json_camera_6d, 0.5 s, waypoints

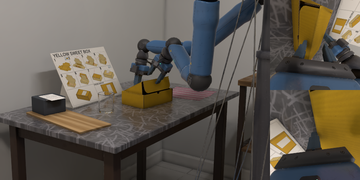R 7 -18 2211, -19 97 15, 72 24 -65, 0. L 99 -66 2105, -39 67 64, -60 -70 37, 54. Base. Camera 1271, 1 -98 -21
{"right": {"position": [0.007, -0.018, 2.211], "rotation": [0.663, 0.014, 0.749, 0.724, 0.243, -0.645], "gripper": 0.000}, "left": {"position": [0.099, -0.066, 2.105], "rotation": [-0.696, 0.240, -0.676, -0.605, -0.704, 0.373], "gripper": 0.054}, "base": [0.000, 0.000, 0.000]}

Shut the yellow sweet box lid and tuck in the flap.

{"right": {"position": [0.008, -0.018, 2.209], "rotation": [0.662, 0.015, 0.749, 0.726, 0.236, -0.646], "gripper": 0.000}, "left": {"position": [0.093, -0.065, 2.112], "rotation": [-0.698, 0.242, -0.674, -0.601, -0.709, 0.369], "gripper": 0.054}, "base": [0.000, 0.000, 0.000]}
